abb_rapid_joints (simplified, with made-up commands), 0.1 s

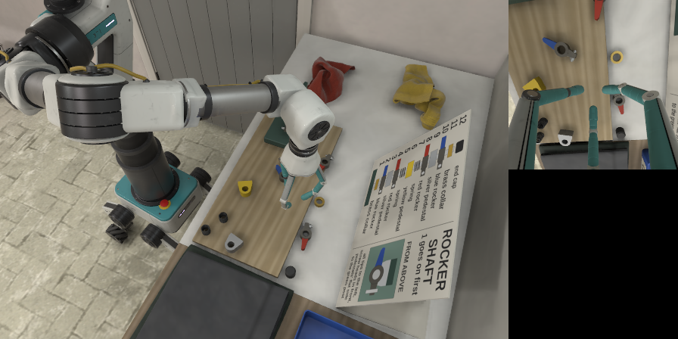R joints 121 11 -124 87 120 -68 91, 630 -20 86, -5 -3 -100, 87 -49 -3, 36, tips 0 -25 200, 21 12 200, -21 12 200. Torso joints 280. Camera 843 -463 937, -33 45 -83, 85 53 -5
MoveAbsJ [120.7,11.5,-124.2,87.2,120.4,-68.5,90.7], v10, fine, tool0;
g_MoveTo 36.0;
Set_thumb [0.0,-24.8,199.8];
Set_index [20.9,12.1,199.6];
Set_middle [-20.9,12.2,199.7];
Set_torso [280.4];

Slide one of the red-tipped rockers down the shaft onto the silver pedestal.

MoveAbsJ [113.4,8.2,-124.2,67.4,123.8,-77.2,84.8], v800, fine, tool0;
g_MoveTo 36.4;
Set_thumb [0.0,-25.0,199.8];
Set_index [21.3,12.2,199.7];
Set_middle [-21.1,12.5,199.7];
